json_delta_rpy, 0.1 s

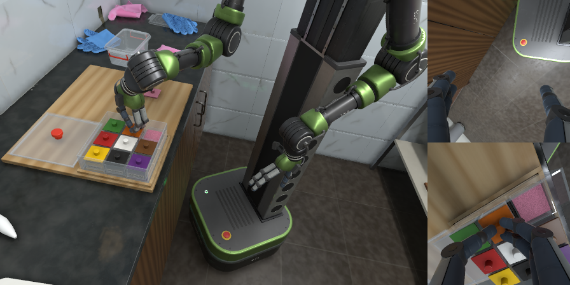R 514 -22 938, 2 0 -100, -53 84 -1, 4, tips 0 -11 144, 12 10 145, -12 9 145. L 119 222 787, 38 0 -93, -93 0 -38, 126, tips 0 75 145, 12 -74 147, -12 -74 147. Base. Camera 597 633 1537, -35 -61 -71, -91 39 12

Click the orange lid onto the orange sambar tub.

{"right": {"position": {"x": 0.7, "y": 0.0, "z": 8.2}, "grip": 0.00}, "left": {"position": {"x": 0.8, "y": 0.1, "z": -0.2}}}
